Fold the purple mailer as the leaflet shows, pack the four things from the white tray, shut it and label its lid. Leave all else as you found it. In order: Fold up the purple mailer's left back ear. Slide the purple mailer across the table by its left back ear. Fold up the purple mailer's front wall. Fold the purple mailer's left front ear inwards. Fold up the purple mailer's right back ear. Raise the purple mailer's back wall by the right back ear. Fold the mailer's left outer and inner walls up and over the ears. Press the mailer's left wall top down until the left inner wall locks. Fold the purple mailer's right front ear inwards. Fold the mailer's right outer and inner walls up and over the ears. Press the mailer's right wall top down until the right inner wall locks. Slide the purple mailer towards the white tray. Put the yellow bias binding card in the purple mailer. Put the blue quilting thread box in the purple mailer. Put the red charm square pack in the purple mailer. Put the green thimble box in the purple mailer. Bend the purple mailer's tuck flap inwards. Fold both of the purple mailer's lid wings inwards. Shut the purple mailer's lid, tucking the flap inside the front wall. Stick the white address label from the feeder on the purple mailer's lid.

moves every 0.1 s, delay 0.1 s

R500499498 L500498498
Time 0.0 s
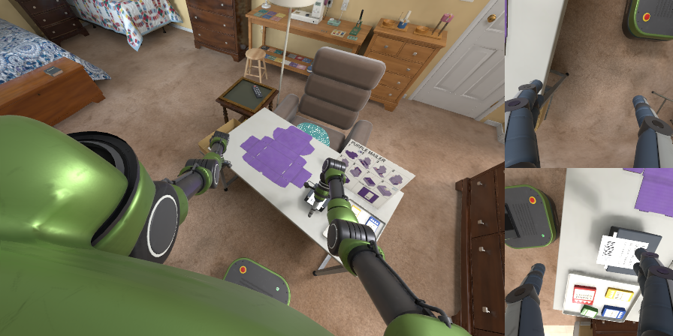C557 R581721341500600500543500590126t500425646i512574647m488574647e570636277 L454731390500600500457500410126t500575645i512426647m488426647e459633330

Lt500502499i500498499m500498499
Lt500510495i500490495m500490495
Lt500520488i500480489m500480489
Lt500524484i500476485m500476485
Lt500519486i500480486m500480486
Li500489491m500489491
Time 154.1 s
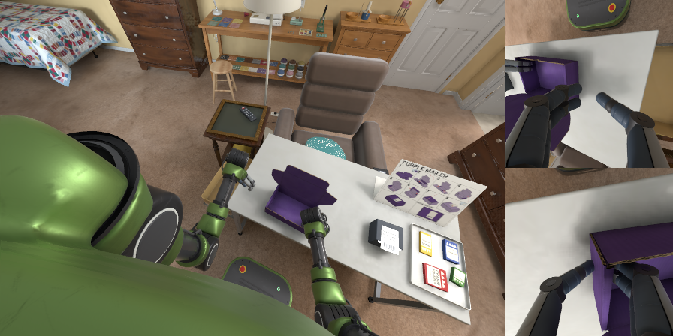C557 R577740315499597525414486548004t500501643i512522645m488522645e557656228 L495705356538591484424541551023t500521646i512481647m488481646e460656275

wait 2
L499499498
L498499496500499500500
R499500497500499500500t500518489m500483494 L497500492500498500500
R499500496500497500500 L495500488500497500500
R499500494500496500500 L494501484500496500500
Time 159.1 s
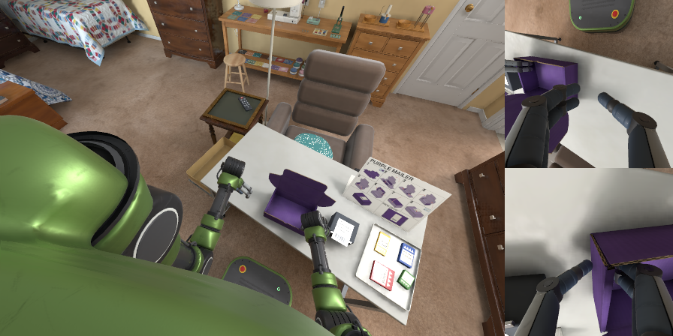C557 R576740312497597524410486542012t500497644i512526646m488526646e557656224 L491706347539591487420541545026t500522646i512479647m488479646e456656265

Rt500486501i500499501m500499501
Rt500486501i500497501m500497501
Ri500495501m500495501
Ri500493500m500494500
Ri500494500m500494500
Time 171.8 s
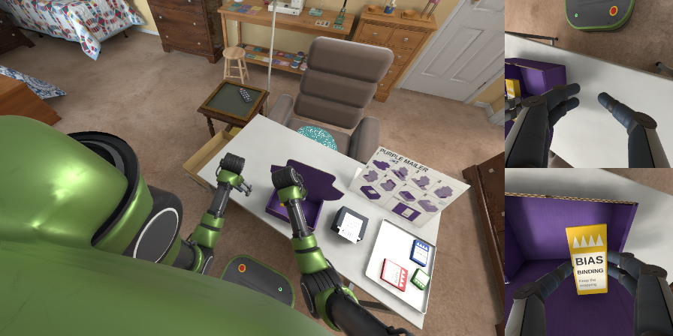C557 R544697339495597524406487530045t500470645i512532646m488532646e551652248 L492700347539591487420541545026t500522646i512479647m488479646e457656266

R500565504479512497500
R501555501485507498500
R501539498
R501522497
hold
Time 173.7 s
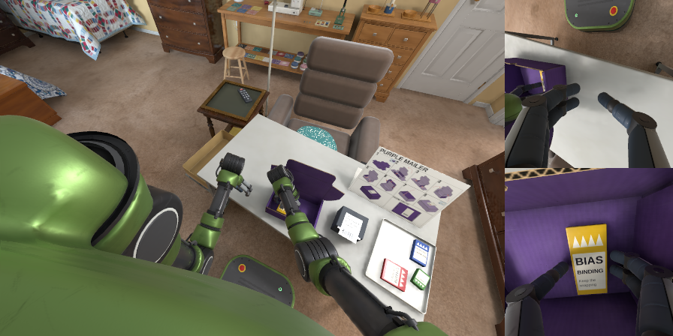C557 R544722341499600500411499545062t500460645i512539646m488539646e547644267 L492700347539591487420541545026t500522646i512479647m488479646e457656265

R500496498t500500501i500499500m500501500
R500489498t500506500i500495500m500496500
R500471499504499500500t500512498i500491499m500491499
R500452499510497501500t500514498i500490499m500488499
R501438497517492502500t500497500i500501500m500501500
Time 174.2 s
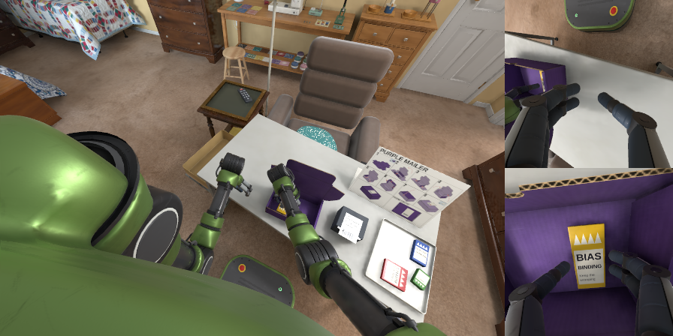C557 R544717340499600502411498545052t500466645i512535646m488535646e547645265 L491700347539591486420541545026t500522646i512479647m488479646e457656265

R501432495524487503500
R502445495521488502500
R501466496
hold
hold
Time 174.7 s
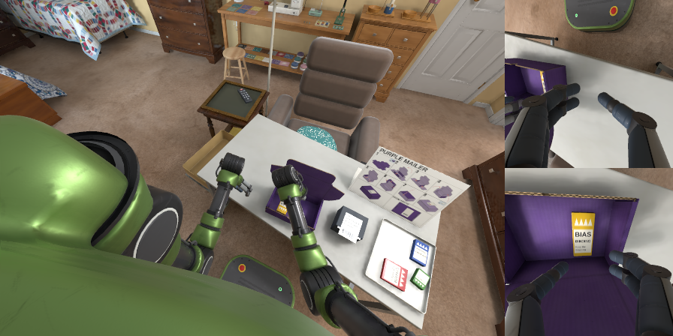C557 R544697341495597525406486531059t500461645i512538647m488538647e550652249 L491700347539591487420541545026t500522646i512479647m488479646e457656266

hold
hold
R521500479502500500500t500496500i500504500m500504500
R541501460503501500500
R558499443504501500500
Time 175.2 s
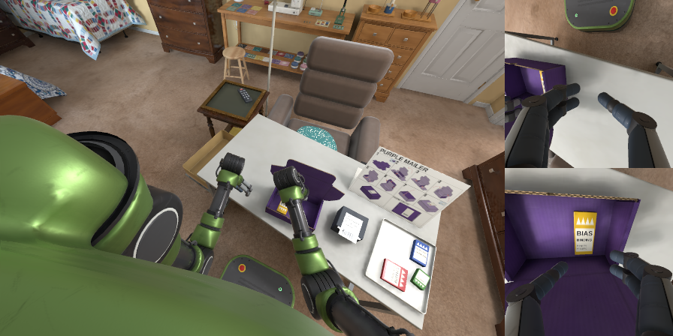C557 R545696339495596527406486530061t500460645i512538647m488538647e551653246 L492700347539591486420541545026t500522646i512479647m488479646e457656265

R563495438505502500500
R565491438505503499500
R567488441504504497500
R571489450502506496500
R576491460501508495500
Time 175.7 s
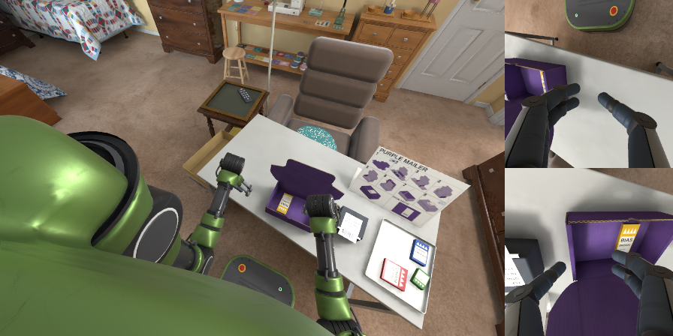C557 R573694315496594533407485533067t500457645i512541647m488541647e557656220 L491700347539591487420541545026t500522646i512479647m488479646e456656266

R582494470500510495500
R585496477499511495500
R587498480498512495500
R587499480497512495500
R588499479496512495500
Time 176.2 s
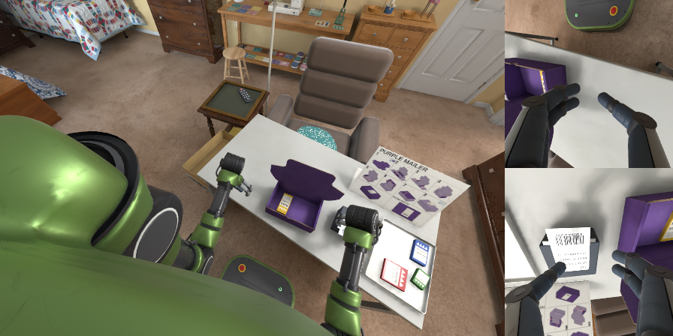C557 R606692304505594532411489545067t500457645i512541647m488541647e555656215 L492700347539591486420541545026t500522646i512479647m488479646e457656266

R587500477496511495500
R587500476495509495500
R587502476494508496500
R587507478492506498500
R587513480490505501500
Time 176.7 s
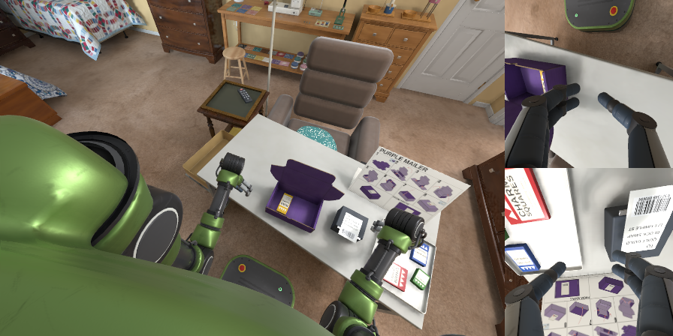C557 R641692295514596525418497557067t500457645i512541647m488541647e561656226 L491700347539591487420541545026t500522646i512479647m488479646e456656266

R587518481488503504500
R587521482486502506500
R588520481485500509500
R583517481485499511500
R560509485489499509500
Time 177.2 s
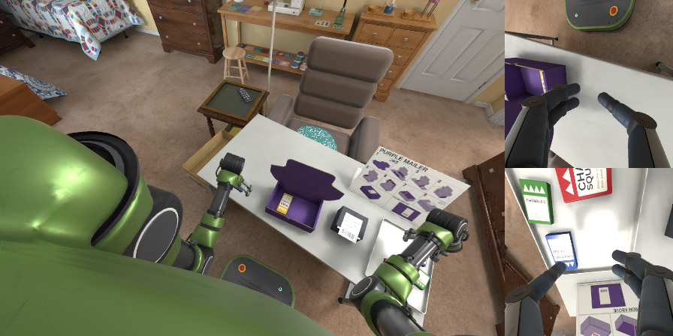C557 R675701287506600508419500559067t500457645i512541647m488541647e584650241 L491700347539591487420541545026t500522646i512479647m488479646e456656266

R534503491
hold
hold
hold
hold
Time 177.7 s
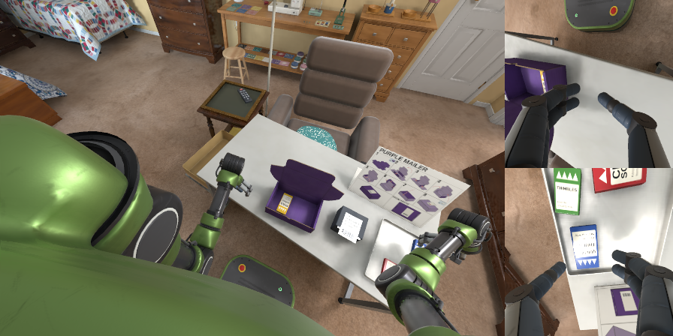C557 R687702284500600500419499559067t500457645i512541647m488541647e599642248 L491700347539591487420541545026t500522646i512479647m488479646e456656266

R502515499500499500500
R504531499
R503543498499499499500
R501545499
R500539499
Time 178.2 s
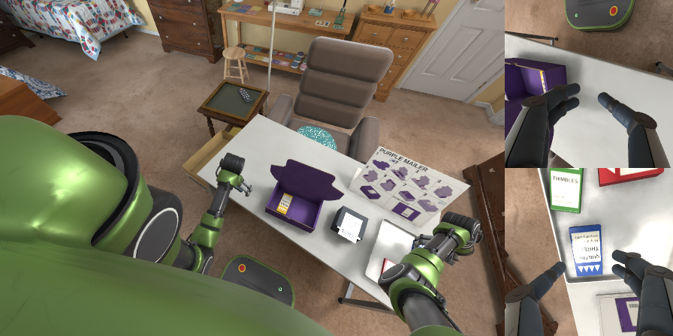C557 R688712284500600500418500558067t500457645i512541647m488541647e601640249 L491700347539591487420541545026t500522646i512479647m488479646e456656266

R499530499
R499517500501500500500
hold
hold
R499500499
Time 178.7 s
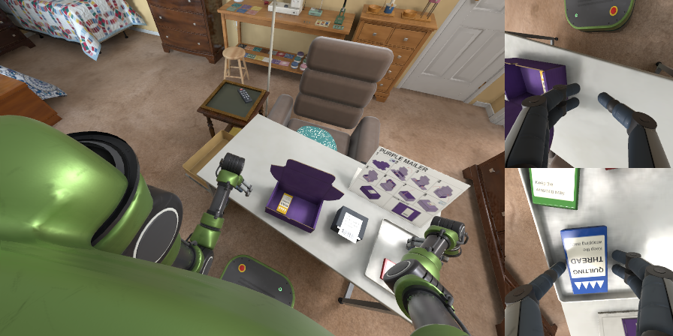C557 R688722284500600500418500558067t500457645i512541647m488541647e604638251 L491700347539591487420541545026t500522646i512479647m488479646e456656266

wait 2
Rt500505500i500495500m500495500
hold
Rt500505500
Rt500505500i500495500m500495500
Rt500505500i500495500m500495500
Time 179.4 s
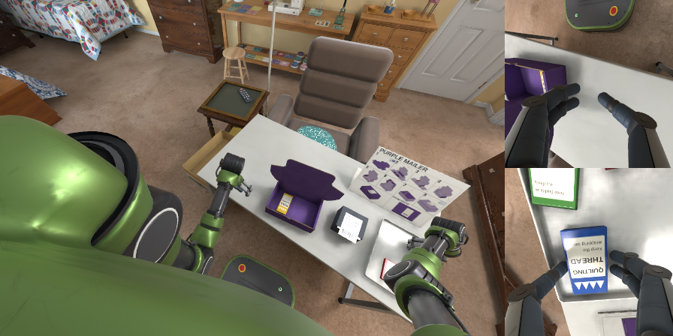C557 R688722284500600500418500558059t500462645i512538646m488538646e604638250 L491700347539591487420541545026t500522646i512479647m488479646e456656266

Rt500505500i500495500m500495500
Rt500505500i500495500m500495500
Rt500501500i500499500m500499500
Rt500506499i500496500m500496500
Rt500511498i500492499m500492499
Rt500514496i500490498m500490498
Rt500513497
R499497499t500513497i500488498m500488498
R499491499
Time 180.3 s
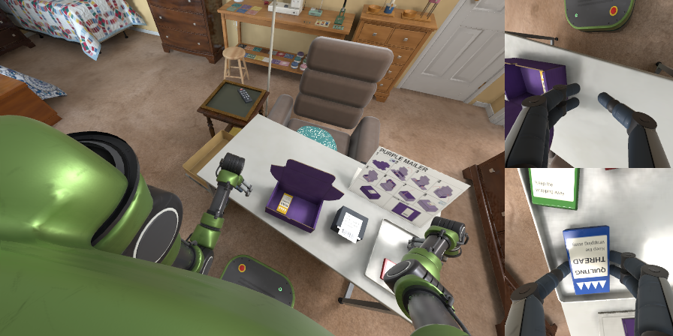C557 R688722284500600500418500558050t500468645i512534646m488534646e604638250 L491700347539591487420541545026t500522646i512479647m488479646e456656266

R499480500
R499466500
R491457502502500496500
R477454505507501491500
R462456508511502486500
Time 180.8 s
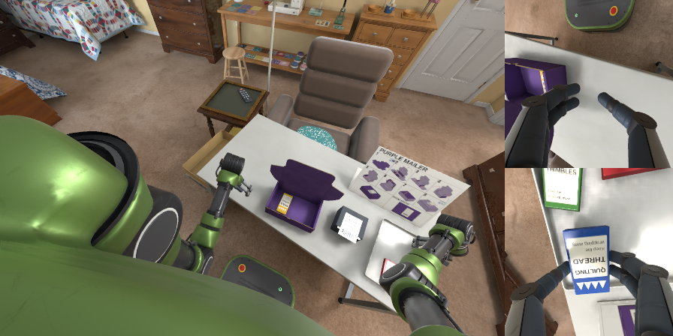C557 R688715284500600500418500558049t500468645i512534646m488534646e601641249 L491700347539591487420541545026t500522646i512479647m488479646e456656266

R445458509513502485500
R431462511513502487500
R420469512512500492500
R415476515511499495500
R413483518509497499500
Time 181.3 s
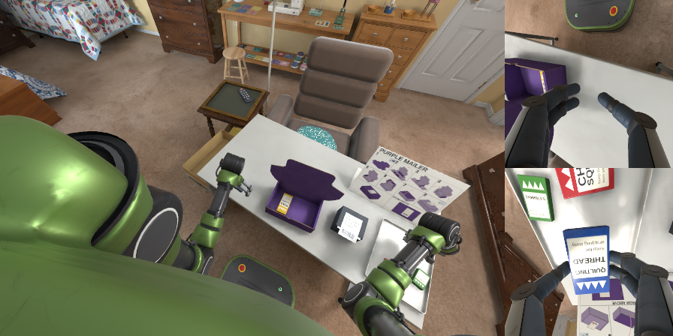C557 R670699288518597514420506560049t500468645i512534646m488534646e576653236 L491700347539591487420541545026t500522646i512479647m488479646e456656266

R413488522507495501500
R413492524505493503500
R413495526504491504500
R413497525503489505500
R412498524502488505500
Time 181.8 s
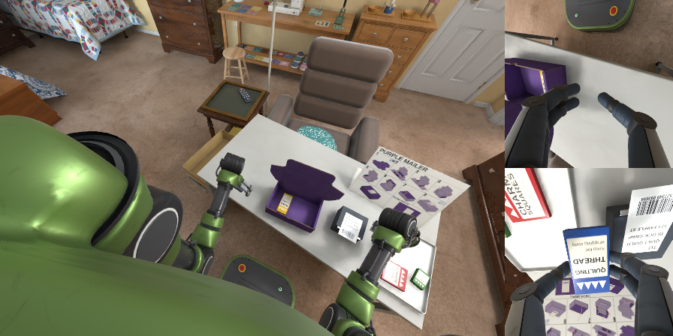C557 R633692298518595526416500555049t500468645i512534646m488534646e559656224 L491700347539591487420541545026t500522646i512479647m488479646e456656266

R411499521501488505500
R411500517500487505500
R411501516499488505500
R412503516499488505500
R417507527497490505500
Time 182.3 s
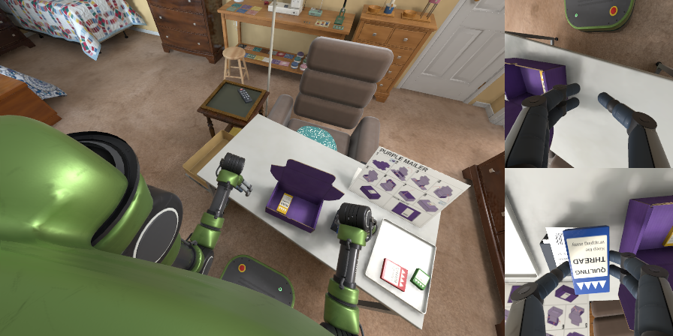C557 R598692306508595529409495540049t500468645i512534646m488534646e556656215 L491700347539591487420541545026t500522646i512479647m488479646e457656266

R425510542495493505500
R433510557494495504500
R439508566493497503500
R453504554
R471501533497499501500
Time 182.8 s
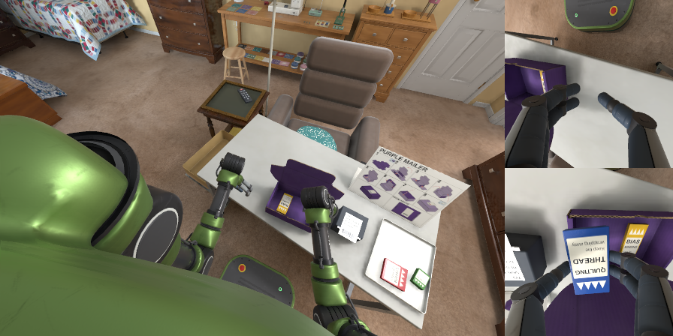C557 R568696323501597523406493532049t500468645i512534646m488534646e556656231 L491700347539591487420541545026t500522646i512479647m488479646e457656266

hold
hold
R499499500
hold
R499506501498501501500
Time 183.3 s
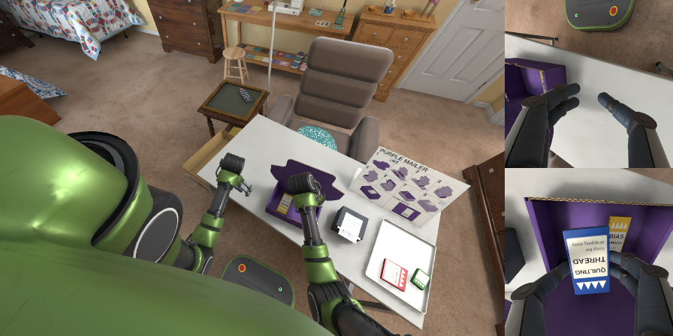C557 R561696331500598521405493531049t500468645i512534646m488534646e555654241 L491700347539591487420541545026t500522646i512479647m488479646e457656266

R498527503489507501500
R496549504483511501500
R497563503482511501500
R498564501486508500500
R500550499
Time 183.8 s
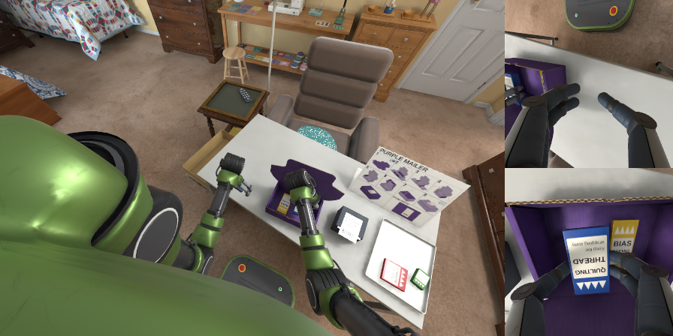C557 R560709332500600506409497540049t500468645i512534646m488534646e554652250 L492700347539591487420541545026t500522646i512479647m488479646e457656266

R500533498497502500500
R500516498
hold
hold
hold
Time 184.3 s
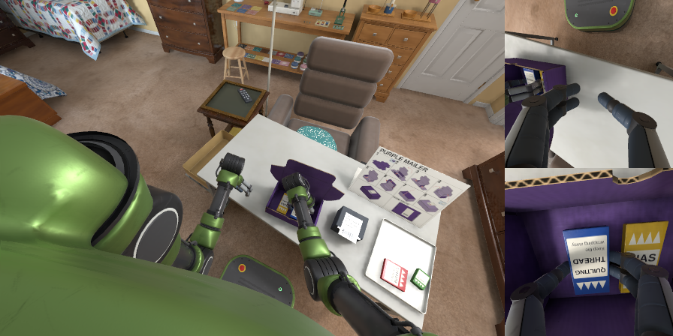C557 R560722332500600500410500544049t500468645i512534646m488534646e553650256 L491700347539591487420541545026t500522646i512479647m488479646e457656266

R500502499t500511498i500489498m500489498
Rt500505499i500495499m500495499
Rt500499500i500501500m500501500
Rt500499500i500502500m500502500
Rt500498500i500504500m500504500
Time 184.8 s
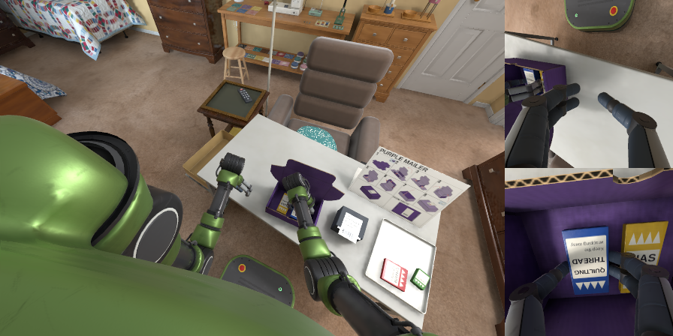C557 R560722332500600500410500544052t500465645i512534646m488534646e553650256 L492700347539591487420541545026t500522646i512479647m488479646e457656266

Rt500497500i500505501m500505501
Rt500494500i500507501m500507501
Rt500493501i500508501m500508501
Rt500496501i500508501m500508501
Ri500508501m500508501
Ri500507501m500507501
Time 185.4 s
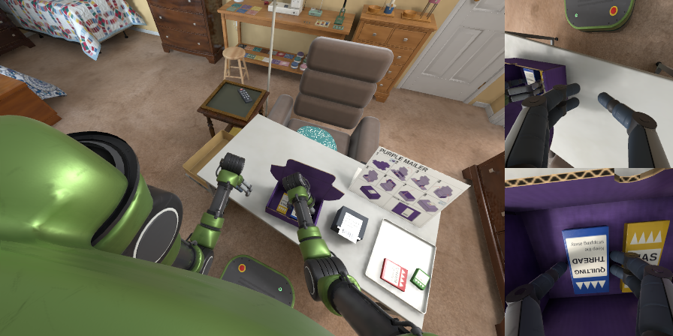C557 R560722332500600500410500544063t500459646i512539646m488539646e553650256 L491700347539591487420541545026t500522646i512479647m488479646e457656266

R500498499i500506500
R500492498i500506500m500506500
R499475499502499499500
R499454499505498500500i500497500m500499500
R499437498511493500500i500495500m500495500
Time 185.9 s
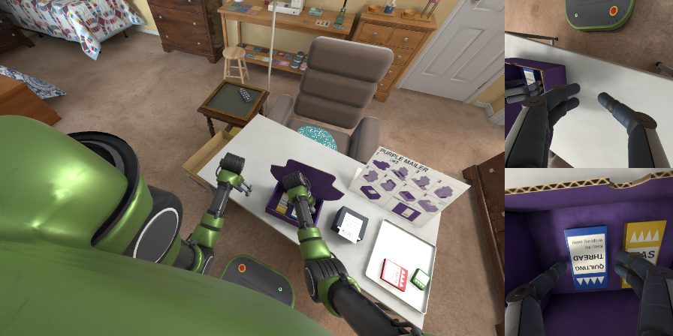C557 R560720332500600500410500544070t500459646i512545647m488545647e553650254 L491700347539591486420541545026t500522646i512479647m488479646e457656265

R500430496518488499500i500495500
R500443496517487499500
R501464496512491499500
hold
hold
